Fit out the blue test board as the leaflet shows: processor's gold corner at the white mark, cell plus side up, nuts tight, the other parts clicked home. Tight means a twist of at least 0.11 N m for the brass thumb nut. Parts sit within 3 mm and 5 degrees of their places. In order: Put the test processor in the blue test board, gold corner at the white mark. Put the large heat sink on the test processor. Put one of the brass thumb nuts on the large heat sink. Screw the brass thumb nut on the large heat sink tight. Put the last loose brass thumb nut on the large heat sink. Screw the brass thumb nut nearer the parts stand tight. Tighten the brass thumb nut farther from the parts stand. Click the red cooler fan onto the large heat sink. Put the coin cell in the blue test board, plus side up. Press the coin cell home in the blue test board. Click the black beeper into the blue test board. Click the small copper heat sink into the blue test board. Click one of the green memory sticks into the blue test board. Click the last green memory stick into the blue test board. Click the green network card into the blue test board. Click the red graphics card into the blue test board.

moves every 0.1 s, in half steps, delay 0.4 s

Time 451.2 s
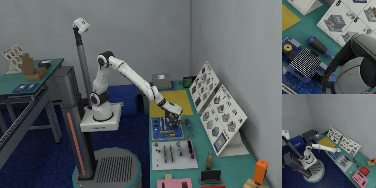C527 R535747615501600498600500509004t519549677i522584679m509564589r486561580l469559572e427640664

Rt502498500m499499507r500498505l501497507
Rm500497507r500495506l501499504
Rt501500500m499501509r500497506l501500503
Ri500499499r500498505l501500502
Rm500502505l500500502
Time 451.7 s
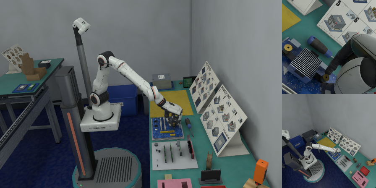C527 R535747615500600498600500509010t520545677i522589679m510563592r486560582l469557574e427640664

Rm500500503r500500503l500500502
Rl500500502
Rr500501502l501500503
R498498502500496500500
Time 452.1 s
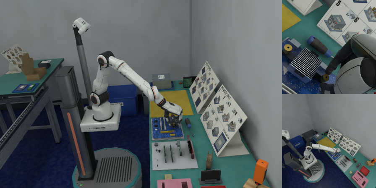C527 R535747615500600498600500509010t521544677i522590678m509562603r486556590l470556580e427640664

R498498502500482500500l501500502
R497498503500468500500l500500501
R497498503500464500500
R498500502502464500500
R498500502502464500500
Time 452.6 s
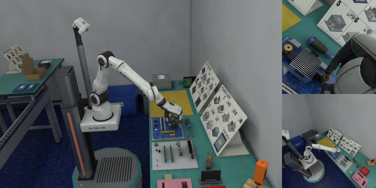C527 R535747615500600498599500510010t521544677i522589678m509561605r486557593l470556584e427640663

R498498500500464500500
R498498500500464500500
R498500500502464502500
R498500500502466502500
